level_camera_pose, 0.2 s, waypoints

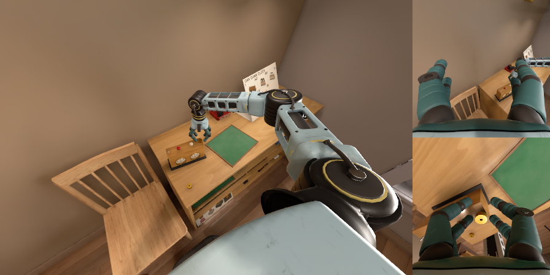R -30 543 484, 1 100 -1, 100 -1 -2, 30, tips 18 -23 131, 19 23 131, -19 23 131, -19 -23 131. L -375 113 132, 7 14 99, 100 1 -7, 112, tips 19 66 131, 19 -66 131, -19 -66 131, -19 66 131. Base. Head -33 48. Camera 674, 0 75 66, 100 0 0
R492636371501600499600499498030t500500500i500500500m500500500r500500500 L406528283507514599600501493112t500500500i500500500m500500500r500500500 B500500500 E500500

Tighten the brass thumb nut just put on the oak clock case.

R490636370500600500583500555030t500501500i500499500
